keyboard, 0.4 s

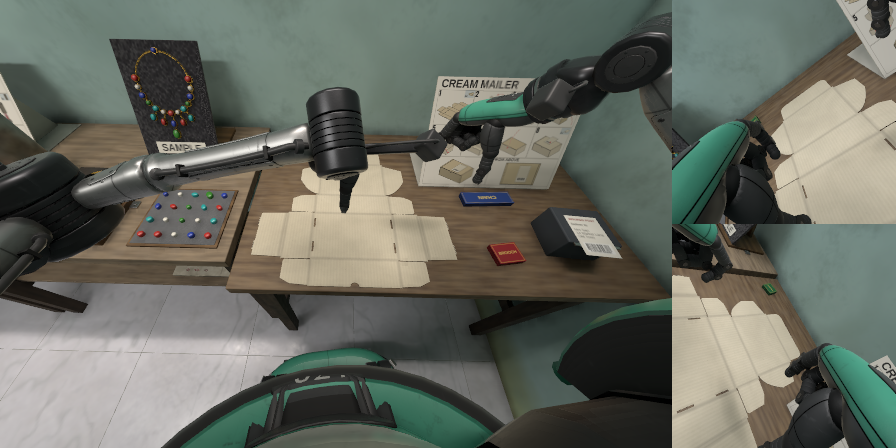R 231 275 340, 0 100 -1, -57 1 82, 57, tips 15 -3 125, 15 95 126, 6 44 74, -10 41 66, -21 39 60. L 18 311 304, 1 100 7, 2 7 -100, 43, tips 15 -4 124, 16 -79 110, 6 -44 74, -10 -40 66, -22 -39 60. Base. Head -7 49. Camera 524, 1 82 58, 100 -1 0

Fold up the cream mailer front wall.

R> a53 f67 w34 q17 x2 thumb 0 1 0 ring 0 0 -1 L> f77 s43 i2 e4 x22 thumb 0 -18 -5 index 2 14 -7 middle 0 0 -2 ring 0 0 -2 little 0 -1 -2
